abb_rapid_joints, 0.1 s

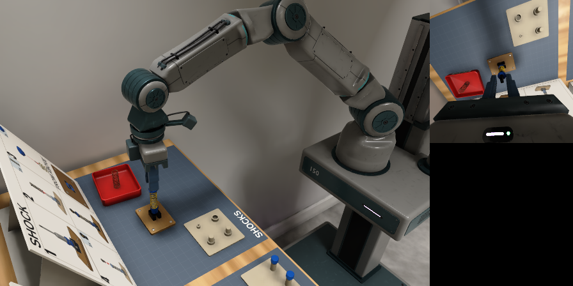R joints 33 46 36 71 -26 71 -164, 664 -139 967, 0 0 -100, 23 97 0, 21. Torso joints 480. Base. Camera 942 448 1517, -50 -65 -57, -81 59 4
MoveAbsJ [32.6,46.2,35.7,70.6,-26.5,71.1,-163.8], vmax, fine, tool0;
g_MoveTo 20.7;
Set_torso [480.2];
Set_base [0.0,0.0,0.0];

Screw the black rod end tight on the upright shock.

MoveAbsJ [32.5,46.2,35.7,70.6,-26.5,71.1,-163.8], vmax, fine, tool0;
g_MoveTo 0.0;
Set_base [0.2,0.0,0.0];
